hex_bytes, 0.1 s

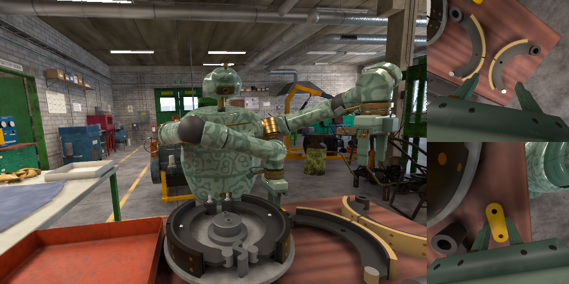R 201 345 660, 0 100 0, -16 0 99, 33. L 433 137 530, 0 100 1, 90 0 44, 78. Base. Camera 358, -1 14 99, 100 4 0

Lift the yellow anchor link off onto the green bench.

80280580680080080095B8008008008008008004A7800800800
